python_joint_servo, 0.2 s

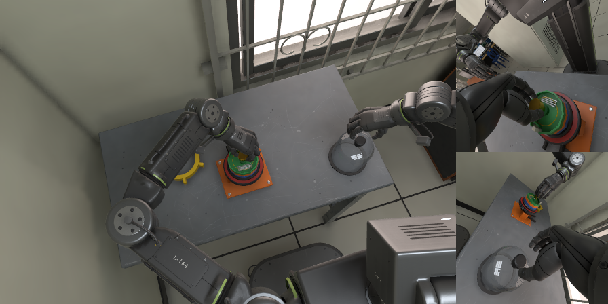R joints 81 76 -75 128 102 -60 -18, 404 -196 171, 0 0 -100, 39 92 0, 44, tips 12 11 105, 18 68 105, 3 67 105, -10 68 102, -23 70 92. L joints 97 45 -98 95 131 -79 -80, 454 132 159, 0 0 -100, 57 82 0, 20, tips 14 -22 104, 18 -55 105, 3 -55 105, -11 -50 102, -23 -52 92. Torso joints 665. Base. Camera 128 219 1044, 37 -5 -93, -29 -96 -6
right.servo_j([1.417, 1.322, -1.317, 2.230, 1.786, -1.049, -0.308])
right.gripper.move(0.044)
right.move_thumb(0.012, 0.011, 0.105)
right.move_index(0.018, 0.068, 0.105)
right.move_middle(0.003, 0.067, 0.105)
right.move_ring(-0.010, 0.068, 0.102)
right.move_little(-0.023, 0.070, 0.092)
left.servo_j([1.698, 0.783, -1.710, 1.656, 2.291, -1.373, -1.398])
left.gripper.move(0.020)
left.move_thumb(0.014, -0.022, 0.104)
left.move_index(0.018, -0.055, 0.105)
left.move_middle(0.003, -0.055, 0.105)
left.move_ring(-0.011, -0.050, 0.102)
left.move_little(-0.023, -0.052, 0.092)
torso.move(0.665)
base.move(0.000, 0.000, 0.000)

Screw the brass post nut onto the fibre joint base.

right.servo_j([1.418, 1.323, -1.316, 2.229, 1.789, -1.050, -0.311])
right.move_thumb(0.013, 0.011, 0.104)
right.move_index(0.017, 0.067, 0.106)
right.move_middle(0.003, 0.068, 0.105)
left.servo_j([1.713, 0.775, -1.732, 1.651, 2.304, -1.361, -1.404])
left.gripper.move(0.006)
left.move_thumb(0.014, -0.027, 0.103)
left.move_index(0.018, -0.052, 0.105)
left.move_middle(0.003, -0.053, 0.105)
